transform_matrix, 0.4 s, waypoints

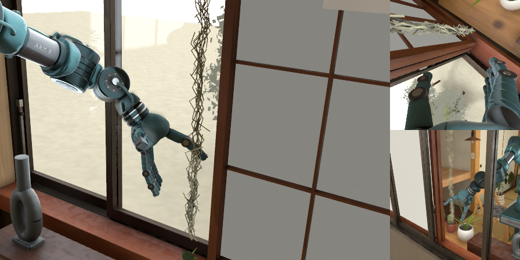R 233 656 995, 57 31 -76, -66 -38 -65, 115, tips 0 -60 150, 35 74 147, 12 74 147, -12 74 147, -35 74 147. Camera 745 -156 1416, -48 82 -32, 85 52 5
matrix: 0.492 -0.655 0.573 0.233 -0.871 -0.383 0.309 0.656 0.017 -0.651 -0.759 0.995; gripper: 0.115; thumb: 0.000 -0.060 0.150; index: 0.035 0.074 0.147; middle: 0.012 0.074 0.147; ring: -0.012 0.074 0.147; little: -0.035 0.074 0.147

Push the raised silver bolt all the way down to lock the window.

matrix: 0.548 -0.692 0.471 0.197 -0.837 -0.460 0.297 0.606 0.011 -0.557 -0.831 1.021; gripper: 0.126; thumb: 0.000 -0.076 0.144
